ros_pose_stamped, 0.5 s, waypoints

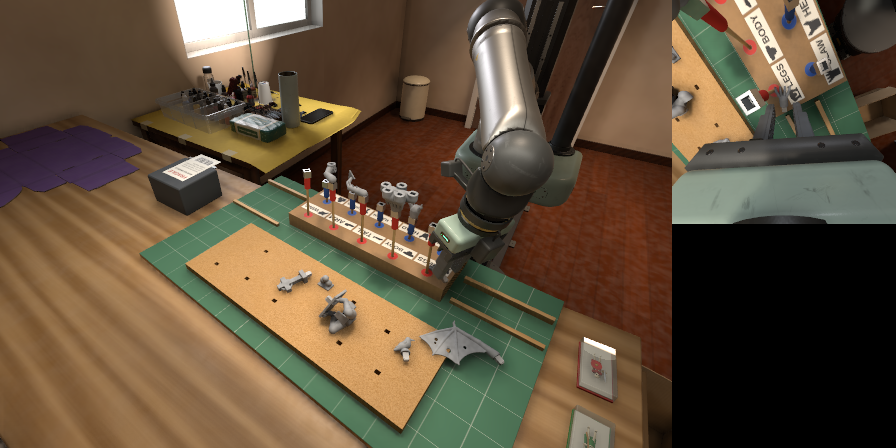R 668 59 74, -9 -22 -97, -88 47 -2, 25. Base. Camera 1122 138 491, -66 -44 -61, -56 83 0
pose: {position: {x: 0.6676, y: 0.0589, z: 0.0744}, orientation: {x: 0.508, y: -0.853, z: 0.070, w: 0.095}}
gripper: {position: 0.0250}
base: {forward: 0.0000, left: 0.0000, turn_left: 0.000}

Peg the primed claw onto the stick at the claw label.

pose: {position: {x: 0.6664, y: 0.0555, z: 0.0584}, orientation: {x: 0.509, y: -0.853, z: 0.065, w: 0.094}}
base: {forward: -0.0002, left: 0.0000, turn_left: 0.000}
